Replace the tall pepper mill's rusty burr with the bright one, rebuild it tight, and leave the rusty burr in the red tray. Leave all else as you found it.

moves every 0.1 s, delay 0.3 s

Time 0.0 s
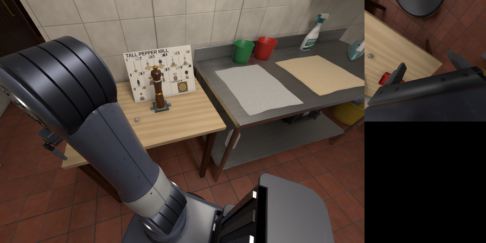C549 R406628331501600500464500407110e468530291

hold
R501497500
R501490500e500491500
R500482500e500482500
R500476500e500478500
R501475500e501479499
R501477500e501479499
R500483500e499480501
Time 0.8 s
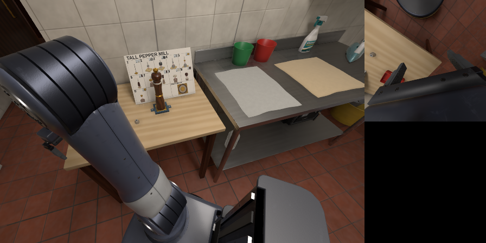C549 R406627331501600500464500407110e468531291

R500490500e497484502
hold
hold
R501499500
hold
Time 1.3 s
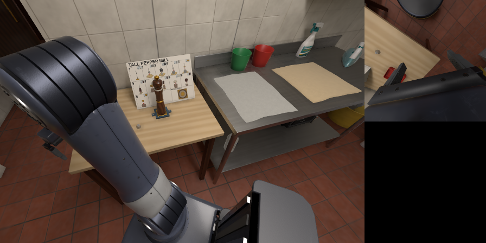C549 R406628331501600500464500407110e468531291

hold
R501488501500506500460
R502475502500514500460
R506464508500524500460
R510460515500533500460
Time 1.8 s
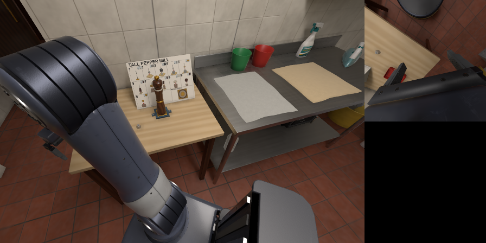C549 R406627331501600500463500407109e468530291

R515467523500538500464
R519478530500541500500
R523488535500541500500
R525495538500541500500
R525499540500541500500
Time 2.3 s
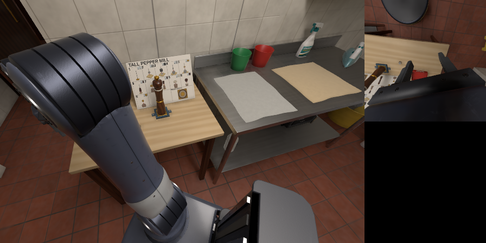C549 R411609339500600500418500442064e474528289

R525500540500540500500
R526500540500540500500
R526500540501541500500
R525500539501541500500
R525500539500540500500
